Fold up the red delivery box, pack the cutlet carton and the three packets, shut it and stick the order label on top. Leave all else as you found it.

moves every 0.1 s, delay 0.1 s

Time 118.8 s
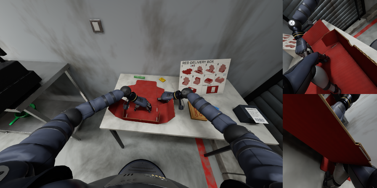C549 R546659370494597524404488526028t515516608i516575608m506543574r490540566l479539560e600602284 L502657349504600502401504511096t516511623i521396625m505398626r488395622l472397603e417600304

R486486502502500511500t502508495e502502496 Lm497488500
R483485503503500512500t503509494 Lm497487499
R481486502503500513500t504507495
R478487502503500514500 Lt497495501m497490500
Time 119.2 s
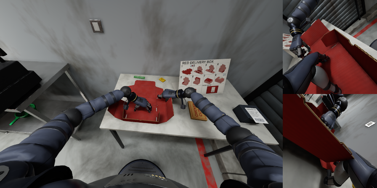C549 R543651371480594528407473525022t515522604i516575608m506543574r490540566l479539560e601602282 L502657349503600502401503511096t517512623i521396625m503394625r488395622l472397603e417600304

R474492502502500514500t505501499 Lt497494501
R474496503502500512500t505498501 Lm499495501
R473502503502500508500t505495503 Lt496493501m500499501
R472507504t505494504 Lt496494501m501503502
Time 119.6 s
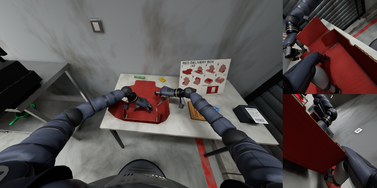C549 R534643372463587532414455524016t516528601i516575608m506543574r490540566l479539560e599605280 L502658349502600501401502511096t517512623i521395625m502385624r488395622l472397603e418600304

R473507508500500500500t503493503 Li500501500m501506502
R476505510500500498500t501495502 Lm501509503
R483506508500501497500t500496502 L498517499t495494500m502511503
R488507505499501498500 Lt495493501m502514504
